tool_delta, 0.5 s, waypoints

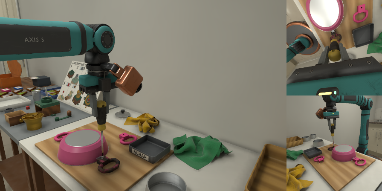R -134 233 591, 1 100 0, 74 -1 67, 31. Camera 440, 1 29 96, 100 -2 0

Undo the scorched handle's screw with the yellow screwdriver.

R500499506500500544491
